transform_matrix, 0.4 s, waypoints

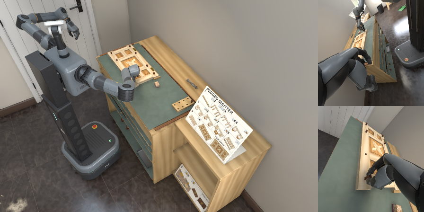R 439 -206 893, 2 -2 -100, 64 77 0, 0, tips 16 35 123, 24 55 125, 6 45 64, -14 43 57. L 368 452 1004, 0 0 -100, -17 99 0, 20, tips 17 -21 107, 26 -72 109, 6 -44 75, -13 -40 67. Base. Camera -488 -1356 2294, 47 45 -76, 69 -73 0
right matrix: -0.767 0.642 0.022 0.439 0.642 0.767 -0.018 -0.206 -0.028 0.000 -1.000 0.893; gripper: 0.000; thumb: 0.016 0.035 0.123; index: 0.024 0.055 0.125; middle: 0.006 0.045 0.064; ring: -0.014 0.043 0.057
left matrix: -0.985 -0.170 0.002 0.368 -0.170 0.985 -0.003 0.452 -0.001 -0.004 -1.000 1.004; gripper: 0.020; thumb: 0.017 -0.021 0.107; index: 0.026 -0.072 0.109; middle: 0.006 -0.044 0.075; ring: -0.013 -0.040 0.067
base: 0.000 0.000 0.000

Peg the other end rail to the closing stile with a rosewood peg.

right matrix: -0.767 0.642 0.022 0.439 0.641 0.767 -0.018 -0.206 -0.029 0.001 -1.000 0.882; thumb: 0.019 0.048 0.119; index: 0.023 0.041 0.119; ring: -0.013 0.042 0.057
left matrix: -0.985 -0.170 0.002 0.368 -0.171 0.985 -0.003 0.452 -0.001 -0.004 -1.000 1.004; index: 0.026 -0.071 0.109; middle: 0.006 -0.043 0.074; ring: -0.013 -0.041 0.067
